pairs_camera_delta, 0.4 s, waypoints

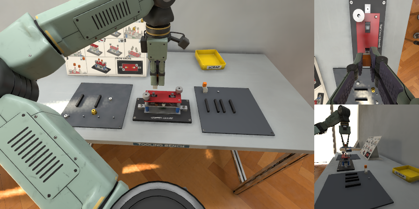R 2 -88 498, 0 68 73, -5 73 -68, 13. Base. Camera 1320, 0 -68 -73

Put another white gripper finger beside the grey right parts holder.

position x=+134 y=-27 z=+41 rotation rx=-0.1 ry=+0.0 rz=+0.1 grip=-13 | base forward=+0 left=+0 turn_left=+0.0
